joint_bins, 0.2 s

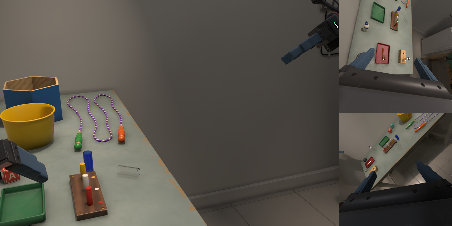R joints 6 59 34 128 -94 84 20, 594 -522 329, 72 40 -57, 26 -91 -31, 110. L joints 59 42 -34 105 -87 82 6, 807 171 292, 22 -72 -66, -75 -56 36, 110. Torso joints 584. Camera 472 396 518, 41 -84 -35, -90 -44 -1

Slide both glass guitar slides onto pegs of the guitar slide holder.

128 128 128 128 128 128 128 162 128 128 128 128 128 128 128 255 128
